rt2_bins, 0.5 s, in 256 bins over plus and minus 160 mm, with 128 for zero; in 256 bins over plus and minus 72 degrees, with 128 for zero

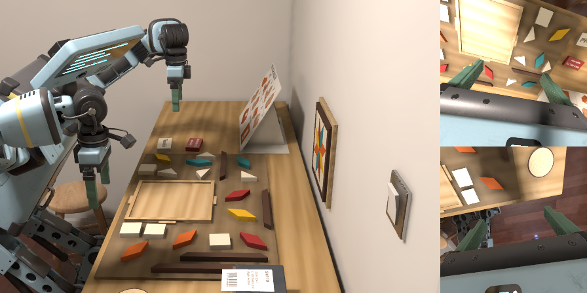R 342 -475 1056, 0 0 -100, 0 -100 0, 110. L 487 2 1121, 0 0 -100, 0 100 0, 110. Base. Camera 629 -1505 1600, -1 92 -39, 100 0 -1

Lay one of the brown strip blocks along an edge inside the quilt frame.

0 128 128 128 128 128 128 0 128 128 128 128 128 128 0 135 71 129
